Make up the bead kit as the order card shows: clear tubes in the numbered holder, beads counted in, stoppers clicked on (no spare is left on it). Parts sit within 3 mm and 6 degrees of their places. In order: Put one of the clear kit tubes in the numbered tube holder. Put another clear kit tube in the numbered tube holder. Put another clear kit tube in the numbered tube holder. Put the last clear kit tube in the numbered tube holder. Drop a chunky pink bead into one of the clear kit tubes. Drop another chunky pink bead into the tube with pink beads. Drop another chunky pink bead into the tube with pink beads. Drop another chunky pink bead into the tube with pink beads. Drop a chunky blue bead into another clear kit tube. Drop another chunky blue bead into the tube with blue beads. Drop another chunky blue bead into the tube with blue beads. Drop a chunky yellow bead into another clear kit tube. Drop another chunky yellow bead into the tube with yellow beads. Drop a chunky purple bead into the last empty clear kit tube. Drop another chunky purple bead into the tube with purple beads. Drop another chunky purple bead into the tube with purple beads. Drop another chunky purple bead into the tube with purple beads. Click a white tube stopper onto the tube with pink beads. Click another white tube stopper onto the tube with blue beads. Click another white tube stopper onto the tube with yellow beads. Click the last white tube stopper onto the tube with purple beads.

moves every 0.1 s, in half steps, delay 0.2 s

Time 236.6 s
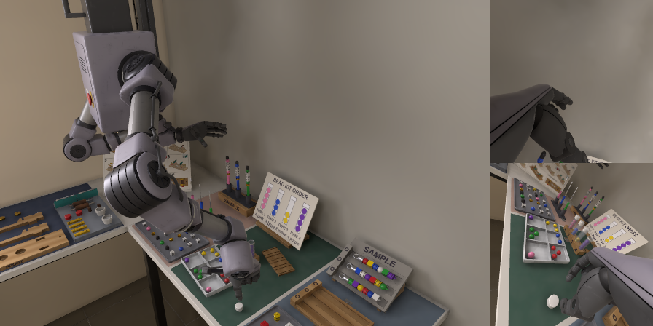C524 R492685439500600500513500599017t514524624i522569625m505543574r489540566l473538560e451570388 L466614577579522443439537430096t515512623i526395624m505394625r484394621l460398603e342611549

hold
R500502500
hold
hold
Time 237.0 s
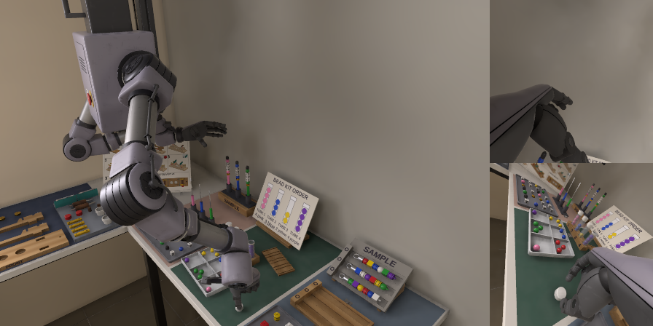C524 R491689437500600500513500599017t514524624i522569625m505543574r489540566l473538560e448576390 L466614577579522443439537430096t515512623i526395624m505394625r484394621l460398603e342611549

R500508500
R500516500
R500520500
R500522500
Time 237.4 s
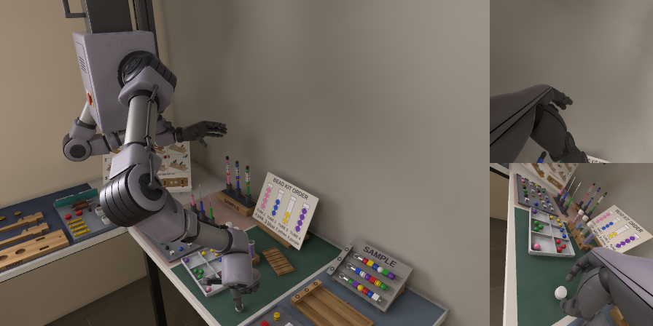C524 R491690437500600500513500599017t514524624i522569625m505543574r489540566l473538560e447577390 L466614577579522443439537430096t515512623i526395624m505394625r484394621l460398603e342611549

R500518500
R498514500
hold
hold
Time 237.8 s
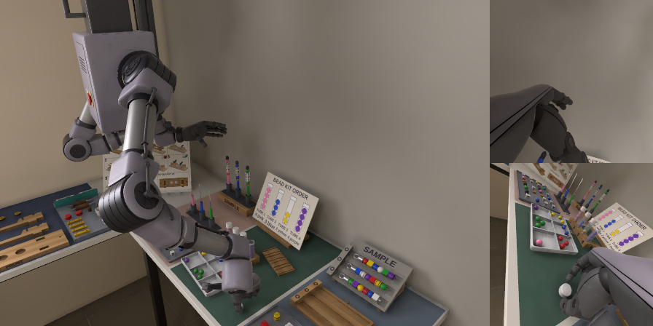C524 R491695437500600500513500599017t514524624i522569625m505543574r489540566l473538560e444583393 L466614577579522443439537430096t515512623i526395624m505394625r484394621l460398603e342611549

hold
Rt501502500i500498500
Rt501504500i500496500
hold
Rt500504500i500496500
Rt500503500i500496500
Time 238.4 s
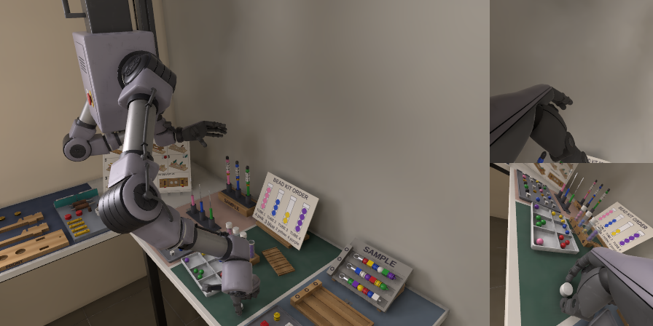C524 R491695437500600500513500599015t515526624i522567625m505543574r489540566l473538560e444584394 L466614577579522443439537430096t515512623i526395624m505394625r484394621l460398603e342611549

Rt500503500i500496500
Rt500503500i500498500
Rt500503499i500496499m500500499l500500499
Rt501509498i500491497m500500497r500500497l500500497
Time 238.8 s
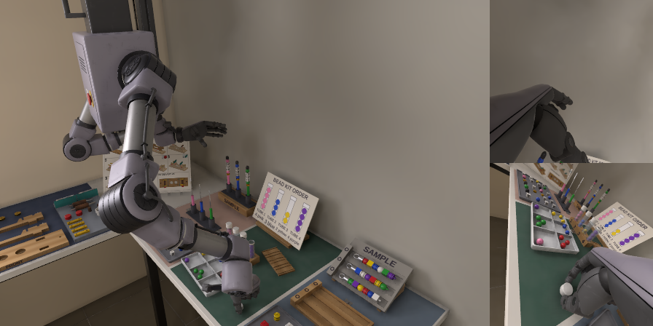C524 R491695437500600500513500599009t515529624i522563626m505543574r489540566l473538560e444584394 L466614577579522443439537430096t515512623i526395624m505394625r484394621l460398603e342611549

Rt501513496i499487495
R500488500m500500497r500500497
R500466500t502513496i499487496m500500497r500500497l500500498
R504442509t503513496m500500497l500500498
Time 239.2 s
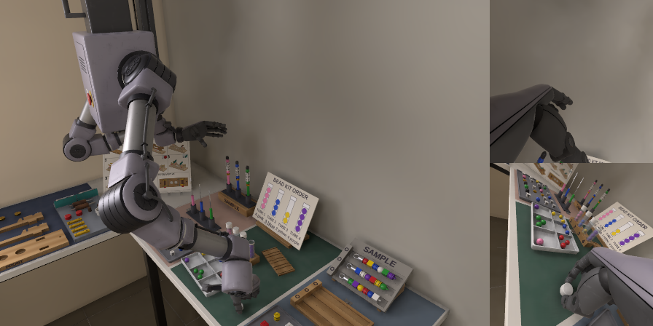C524 R491695437500600500513500599007t514531624i522562625m505543572r489540564l473538557e444584394 L466614577579522443439537430096t515512623i526395624m505394625r484394621l460398603e342611549

R508426529m500500497r500500497l500500498
R511430561500498500500m500500497r500501497l500500498
R516446591502496500500
R518460609502496500500t504512497m500500497r500501497l500501498
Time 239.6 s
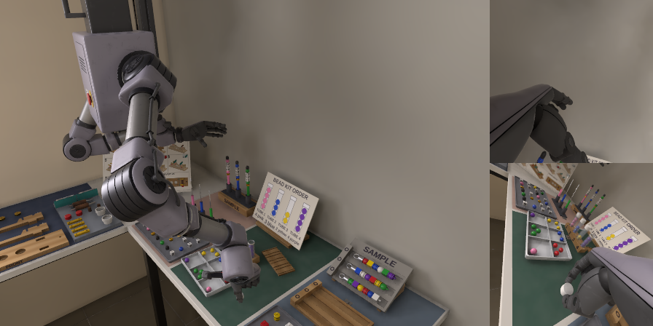C524 R492684440500600499513501599006t513532624i522562625m505543568r489540560l473538555e451571388 L466614577579522443439537430096t515512623i526395624m505394625r484394621l460398603e342611549

R520466612
R523470614500498500500
R524480611i499487495m500501498r500501499l500501498
R523492605
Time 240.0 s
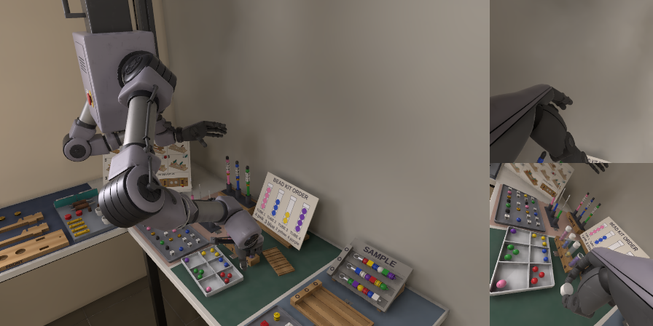C524 R496674461500600500511500599006t514531624i522562625m505543565r488542557l473539553e445581392 L466614577579522443439537430096t515512623i526395624m505394625r484394621l460398603e342611549

R518504590500498500500
R512510565
R509510543
R505506523
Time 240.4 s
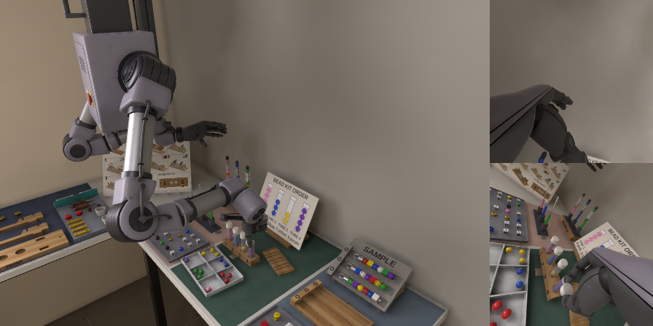C524 R500672483500600500510500600007t514531624i522561625m505544563r488542556l472540551e435607415 L466614577579522443439537430096t515512623i526395624m505394625r484394621l460398603e342611549

R502502508
hold
hold
hold
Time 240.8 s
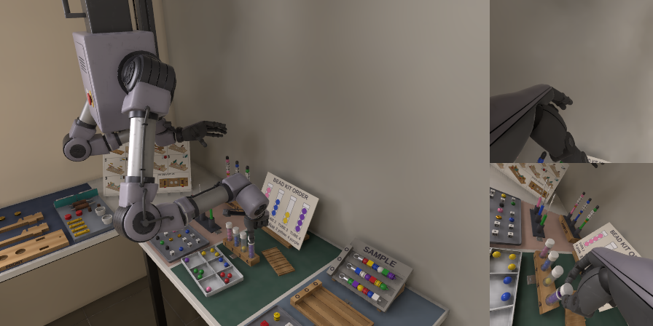C524 R501673490500600500509500600007t514531624i522561625m505544563r488543556l472540551e433613426 L466614577579522443439537430096t515512623i526395624m505394625r484394621l460398603e342611549

R500502500
R498504500
R498508502t504514496m500501499l500501500
R498510500
R500508500
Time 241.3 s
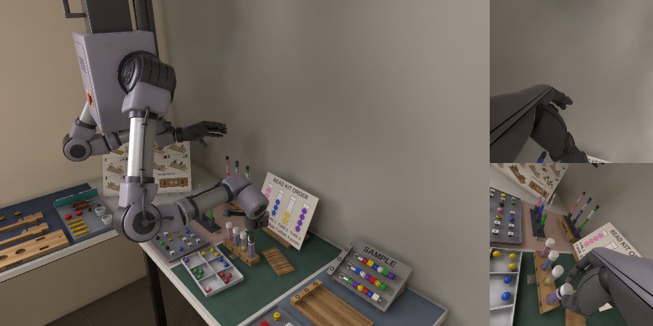C524 R501674490500600500509500600007t514531624i522561625m505544563r488543556l472540551e433613426 L466614577579522443439537430096t515512623i526395624m505394625r484394621l460398603e342611549

hold
hold
hold
Rt504516495i498485494m500500501
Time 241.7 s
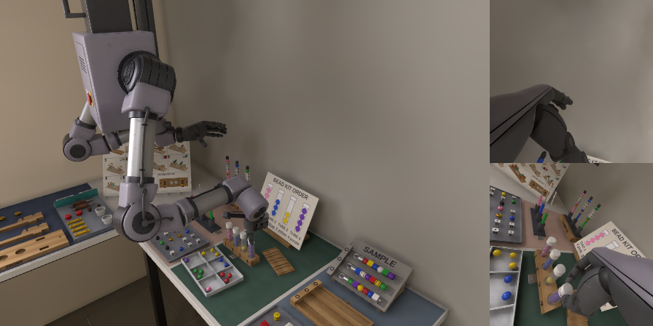C524 R501675490500600500509500600008t515531624i522561625m505545562r488543556l472540551e432614427 L466614577579522443439537430096t515512623i526395624m505394625r484394621l460398603e342611549

Rt505527489i498474488m500499501r500500501
R500502500t506535484i497467482
R500504500r500501500
R500508500t508535483i497466481
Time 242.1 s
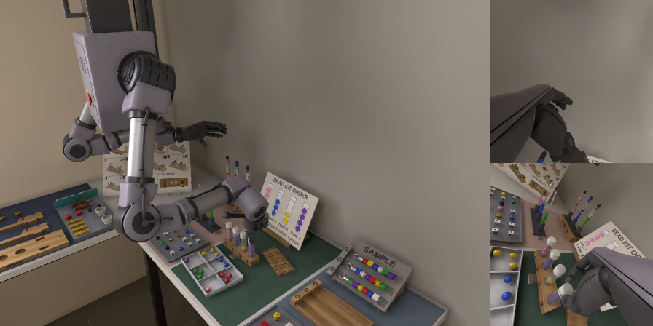C524 R501675490500600500509500600006t514532624i522561625m505545563r488543556l472540551e432614427 L466614577579522443439537430096t515512623i526395624m505394625r484394621l460398603e342611549

R500510498r500500499
R498512498t511534483m500501499
R495516497
R493520497
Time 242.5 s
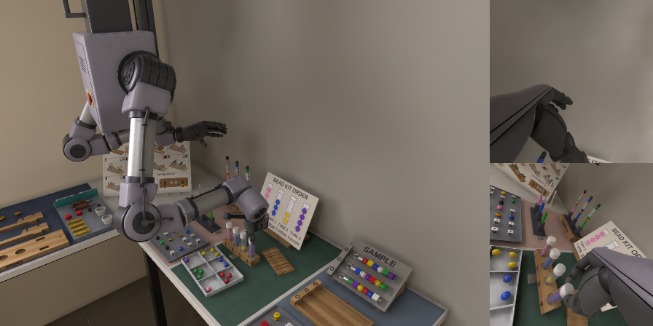C524 R501676490500600500509500600005t511533623i522560625m505544563r488543556l472540551e432614427 L466614577579522443439537430096t515512623i526395624m505394625r484394621l460398603e342611549

R493524495
R493526495t508534485
R498500500500500500500
hold
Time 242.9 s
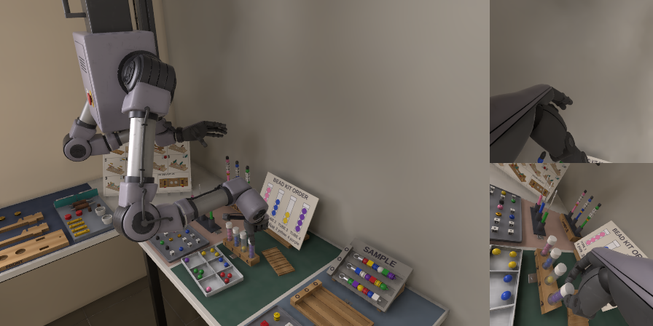C524 R501677490500600501509499600005t511533623i522560625m505545562r488543556l472540551e432614427 L466614576579522443439537430096t515512623i526395624m505394625r484394621l460398603e342611549

hold
hold
hold
hold
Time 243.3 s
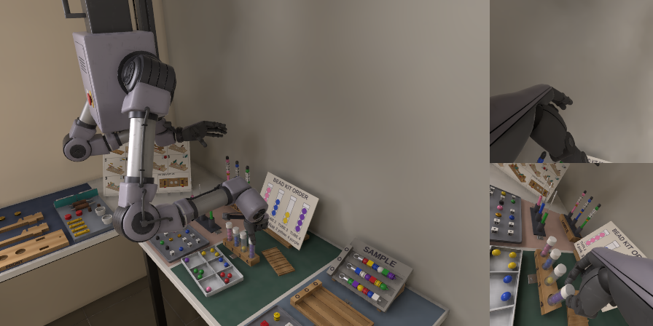C524 R501676490500600501509499600004t507533623i522559624m505545562r488543556l472540551e432614427 L466614577579522443439537430096t515512623i526395624m505394625r484394621l460398603e342611549

R500500500t513534484i497469482
hold
hold
hold
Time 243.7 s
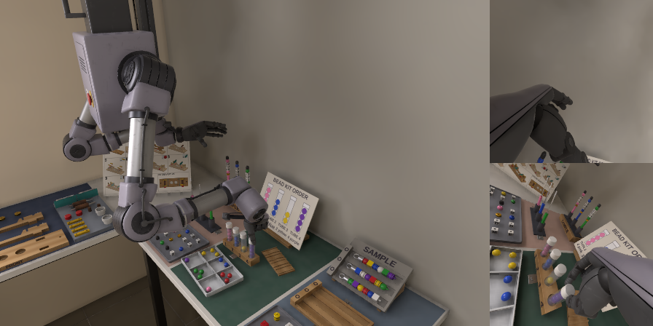C524 R501676490500600501509499600004t507533623i522559624m505545562r488543556l472540551e432614427 L466614577579522443439537430096t515512623i526395624m505394625r484394621l460398603e342611549

Rt513531487i498471485
Rt506515496i499486495
Rt500499500i500500501
Ri500501500
hold
Rt501500500i500500499
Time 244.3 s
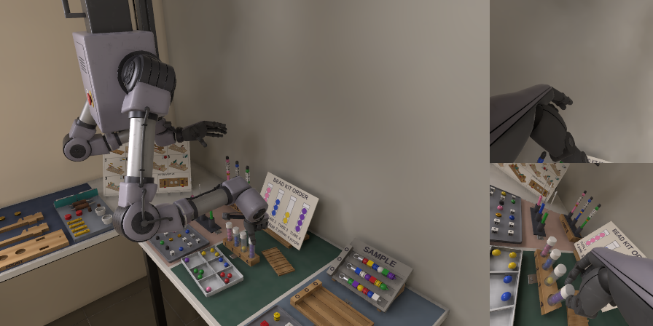C524 R501676490500600501509499600005t507533623i522560625m505545562r488543556l472540551e432614427 L466614577579522443439537430096t515512623i526395624m505394625r484394621l460398603e342611549

Rt500499500i500501500
Rt502494500i501506500m500499502r500499502l500499501
Rt505489500i501512500m500498506r500499505l500499504
Rt507489501i501513500m500498507r500497506l500499504
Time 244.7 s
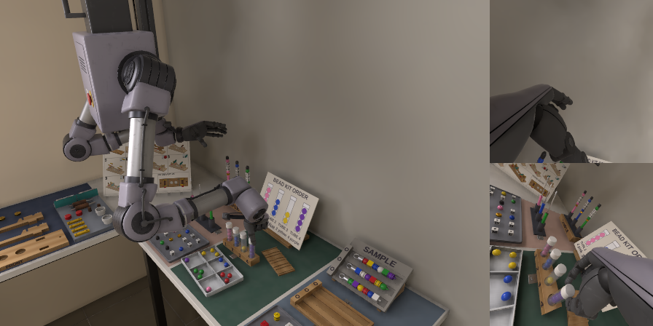C524 R501676490500600500509499600008t506530623i522561625m505545562r488543556l472540551e432614427 L466614577579522443439537430096t515512623i526395624m505394625r484394621l460398603e342611549

Rt506493501i501507500m500499507r500498506l500499505
Ri500502501m500500506r500499505l500499504
Rt502500501r500500504l500499504
R500488500m500500503l500499503
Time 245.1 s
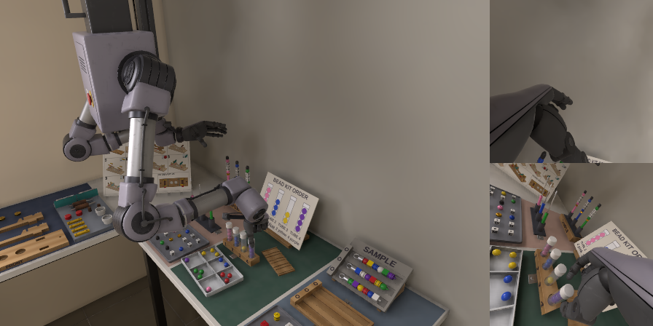C524 R501676490500600500509499600024t513519624i523574625m505543569r489540562l473539555e432614427 L466614577579522443439537430096t515512623i526395624m505394625r484394621l460398603e342611549

R502470498498500500500
R500454482498506500500
R500446463500512500500
R497454439500520500500
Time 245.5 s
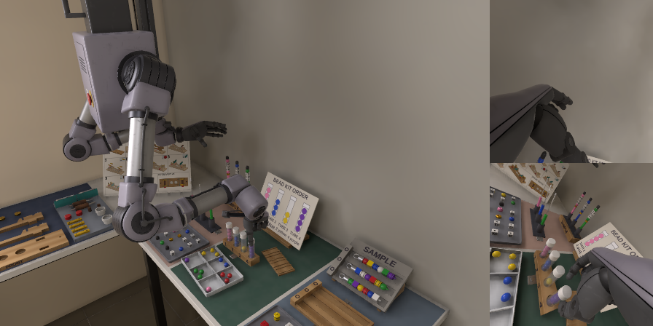C524 R501673490500600500509500600024t515519625i523574626m505543574r489540566l473538559e432613426 L466614577579522443439537430096t515512623i526395624m505394625r484394621l460398603e342611549

R499464418500528500500
R498474416500530500500
R499480431500526500500
R498486453502518500500
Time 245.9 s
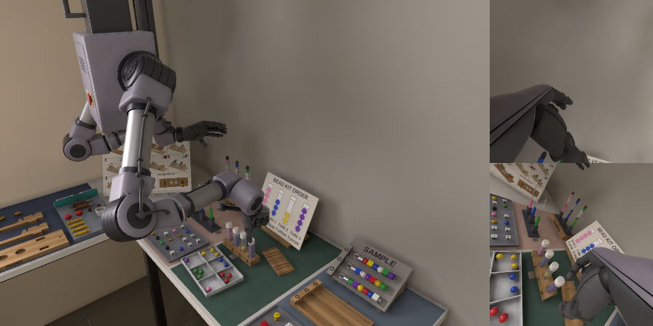C524 R501663478500600499524501597024t515519625i523574626m505543574r489540566l473538560e438595403 L466614577579522443439537430096t515512623i526395624m505394625r484394621l460398603e342611549

R497490468502512500500
R498496482
hold
hold
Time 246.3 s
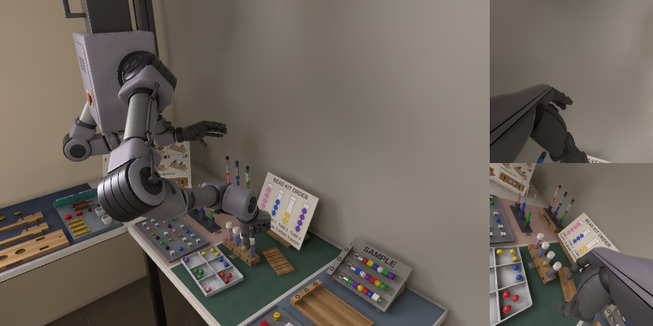C524 R500660466500600500537500593024t515519625i523574626m505543574r489540566l473538560e448572388 L466614577579522443439537430096t515512623i526395624m505394625r484394621l460398603e342611549

hold
hold
hold
hold
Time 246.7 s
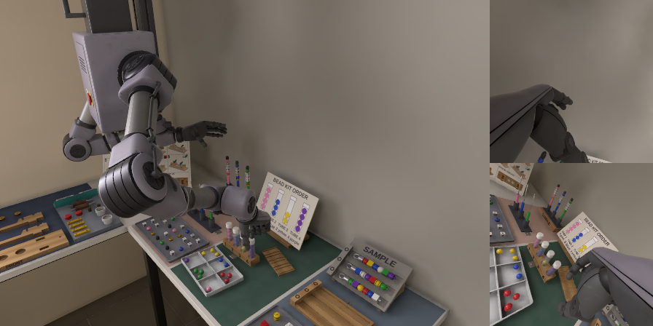C524 R500660466500600500538500592024t515519625i523574626m505543574r489540566l473538560e449570388 L466614577579522443439537430096t515512623i526395624m505394625r484394621l460398603e342611549

hold
hold
hold
hold
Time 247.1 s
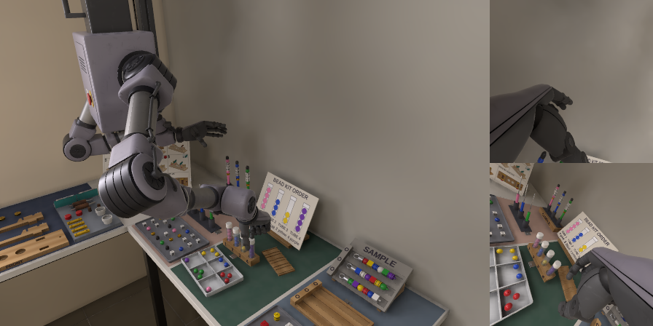C524 R500660466500600500538500592024t515519625i523574626m505543574r489540566l473538560e449571388 L466614577579522443439537430096t515512623i526395624m505394625r484394621l460398603e342611549

hold
hold
hold
hold
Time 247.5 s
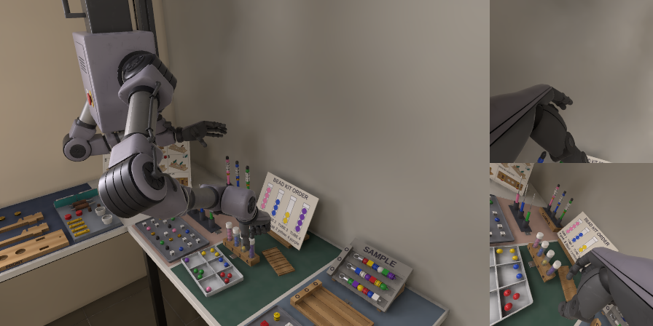C524 R500660466500600500538500593024t515519625i523574626m505543574r489540566l473538560e449571388 L466614577579522443439537430096t515512623i526395624m505394625r484394621l460398603e342611549

done
